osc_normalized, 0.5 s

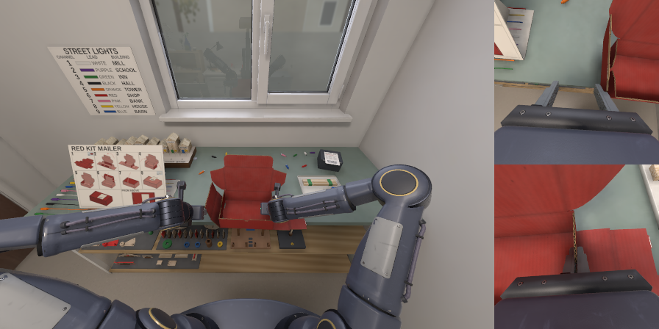R 512 -113 760, 60 -2 -80, -3 -100 0, 3. L 433 206 847, 57 1 -82, 0 -100 -1, 69. Base. Head 0 40. Camera 56 0 1411, 76 0 -64, 0 -100 0

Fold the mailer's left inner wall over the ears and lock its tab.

[0.000, 0.003, 0.000, 0.000, 0.000, 0.000, 1.00, 0.174, -0.365, 0.049, 0.004, 0.417, -0.003, -0.27, 0.000, 0.000, 0.000, 0.000, 0.000]
